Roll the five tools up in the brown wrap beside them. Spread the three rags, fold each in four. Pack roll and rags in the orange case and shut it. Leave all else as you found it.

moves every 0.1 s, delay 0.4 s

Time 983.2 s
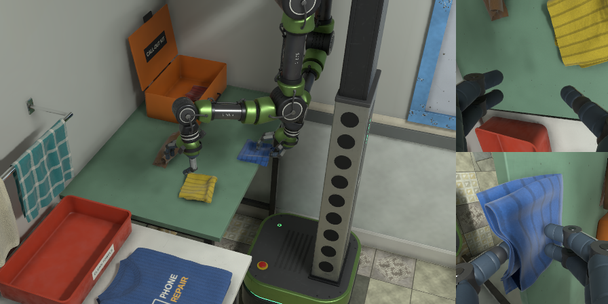C538 R541842703433570525435428524025t500479645i512521647m488520646e596757768 L463810641464588530568547443061t500540646i512461647m488461647e554758655

R500499500498500495500t500501500i500499500m500499500
R500500500498500496500t500508497i500494498m500493498
R502501500t500515493i500488495m500487495
Rt500519490i500484493m500484493
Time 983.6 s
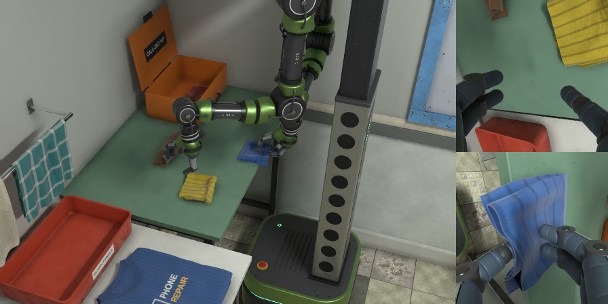C538 R541843703436573524431432526014t500484645i512515647m488515647e596757768 L463810641464588530568547443061t500540646i512461647m488461647e554758655

Rt500515493
Rt500514493m500488495
hold
hold
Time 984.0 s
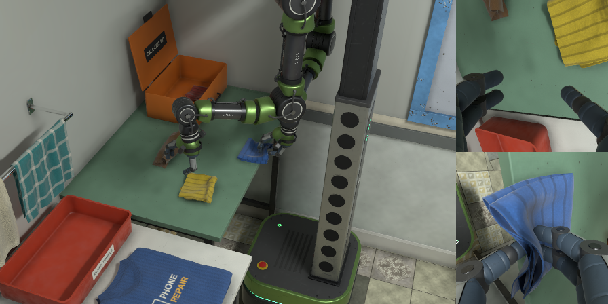C538 R541843703439576522428435527000t500492642i512509645m488509645e597757768 L463810641464588530568547443061t500540646i512461647m488461647e554758655

R501491501500500499500
R501482501499500498500
R500475502
R500474503499500498500
R499473504
R498473504500500498500
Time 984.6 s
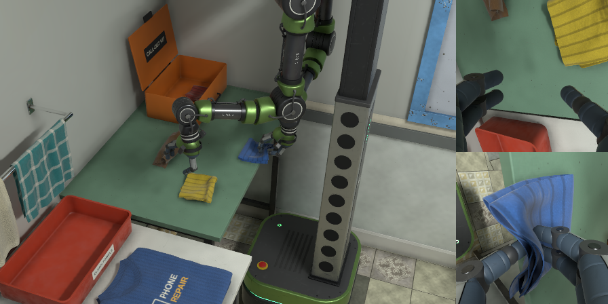C538 R541843703440577522428436527000t500492642i512509645m488509645e597757768 L463810641464588530568547443061t500540646i512461647m488461647e554758655

R497472506500501499500
R496472507500503499500
R494471509500505500500
R491470512500507500500
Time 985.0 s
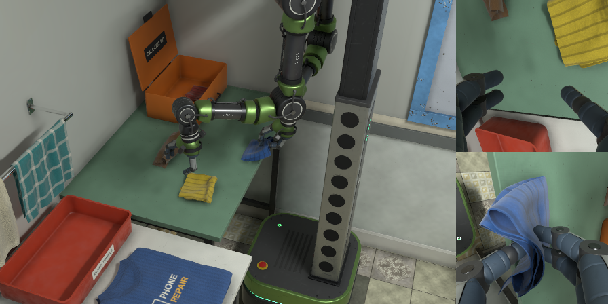C538 R541833704442579521426438528000t500492642i512509645m488509645e599757772 L463810641464588530568547443061t500540646i512461647m488461647e554758655

R488470515500509501500
R486470517500511501500
R485471518501513502500
R485472519501514502500
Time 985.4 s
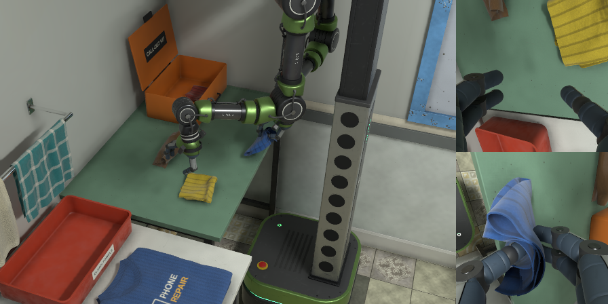C538 R540824706444579522426439530000t500492642i512509645m488509645e601756773 L463810641464588530568547443061t500540646i512461647m488461647e554758655

R484474520500514502500
R484476522500513502500
R484477523500513502500
R485478524500513503500
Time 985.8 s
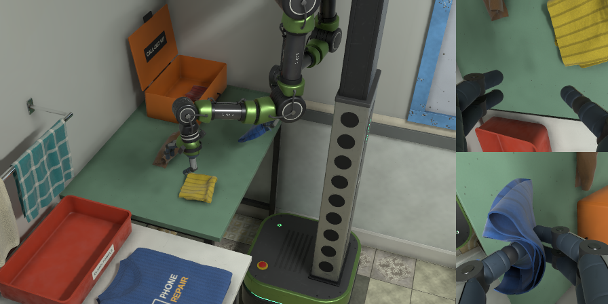C538 R534812713447579531432439540000t500492642i512509645m488508645e603756772 L463810641464588530568547443061t500540646i512461647m488461647e554758655

R484479526500513503500
R484479528501513503500
R484479531501513504500
R484480532500513504500
